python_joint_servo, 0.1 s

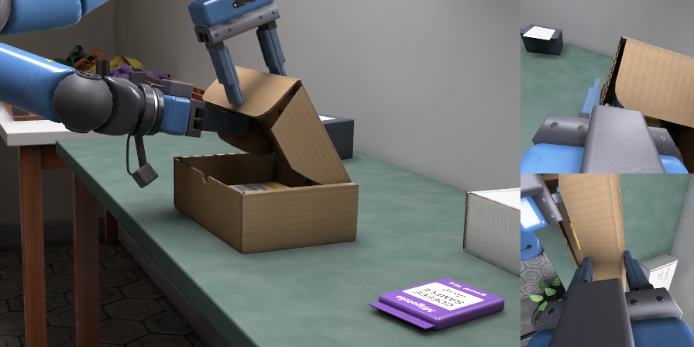R joints -32 12 104 -6 -97 -74, 506 20 187, 33 8 -94, 91 22 34, 54. L joints -33 -13 89 -89 -49 103, 500 147 120, 94 30 -18, 32 -95 5, 24. Torso joints 753. Base. Camera 286 -1024 300, 21 96 -21, 98 -21 2
right.servo_j([-0.552, 0.213, 1.814, -0.105, -1.695, -1.288])
right.gripper.move(0.054)
left.servo_j([-0.570, -0.230, 1.547, -1.545, -0.862, 1.800])
left.gripper.move(0.024)
torso.move(0.753)
base.move(0.000, 0.000, 0.000)

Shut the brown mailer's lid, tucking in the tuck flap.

right.servo_j([-0.551, 0.211, 1.813, -0.104, -1.688, -1.285])
left.servo_j([-0.630, -0.261, 1.572, -1.536, -0.921, 1.810])
